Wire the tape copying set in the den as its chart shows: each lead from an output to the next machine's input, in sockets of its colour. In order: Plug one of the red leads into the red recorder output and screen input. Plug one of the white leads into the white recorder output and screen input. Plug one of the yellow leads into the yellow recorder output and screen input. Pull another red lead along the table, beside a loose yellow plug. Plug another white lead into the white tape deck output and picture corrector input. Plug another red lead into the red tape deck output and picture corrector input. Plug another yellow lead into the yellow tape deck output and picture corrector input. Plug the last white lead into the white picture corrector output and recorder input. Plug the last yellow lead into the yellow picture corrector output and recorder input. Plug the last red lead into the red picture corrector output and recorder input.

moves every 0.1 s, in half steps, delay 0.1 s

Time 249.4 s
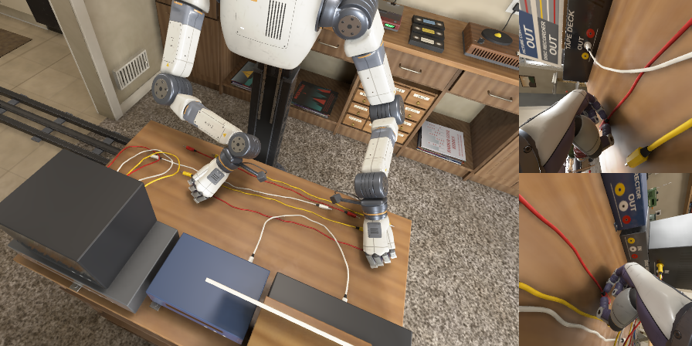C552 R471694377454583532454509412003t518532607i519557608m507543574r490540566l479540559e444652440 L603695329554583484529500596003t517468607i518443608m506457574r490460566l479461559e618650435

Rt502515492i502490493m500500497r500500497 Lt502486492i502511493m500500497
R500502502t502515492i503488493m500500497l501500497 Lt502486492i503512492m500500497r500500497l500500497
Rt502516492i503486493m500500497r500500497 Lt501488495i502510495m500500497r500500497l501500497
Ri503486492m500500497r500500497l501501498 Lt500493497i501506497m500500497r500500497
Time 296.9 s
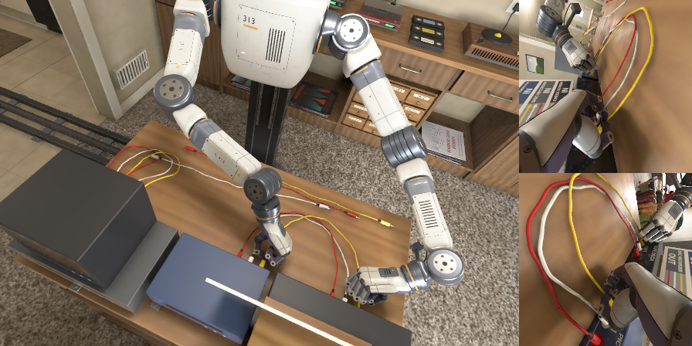C552 R520689321462583458590523464000t518538606i521552607m507544568r490540561l479540555e457628402 L578689297469584455592514462000t518463606i522448607m506457568r491460561l479460555e612639386

Rt500507497i499494497m500500497l500501498 L500500500m500500497r500500497l500499498
R500500496t500504499i497497499r500501498 L498500496m500500497r500499497l500499498
R498500492m499500500r500502500l500501500 L496500490t500492496l500499498
R494500486t500505498i500496498m500500502l500500501 L494500486t501491496i502508496m500499498
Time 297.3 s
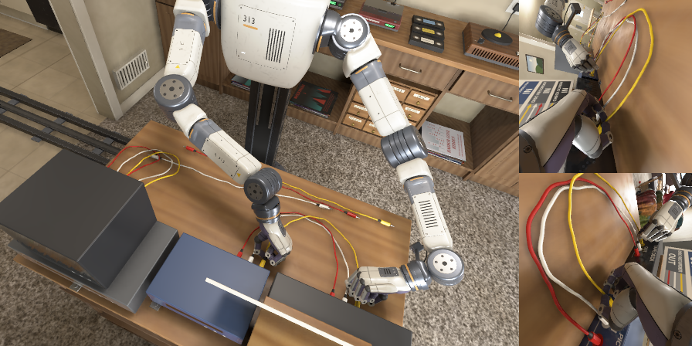C552 R520689321462583458590523464000t518537606i519552608m507544565r490541558l479541553e458628402 L578689297469584455592514462000t518463606i519448607m507457565r490459558l479459552e611639385

R490502482i501495497 L494500484t501490495i502509495r500499499l500499499
R490502480t501506497r500500501 L494500484t501488494i501511493
R488502480t501507497i501494497l500500501 L492502484t501487493i501512492m500499499r500499499
Ri501494497 L492502484t501485492i502514491r499499499
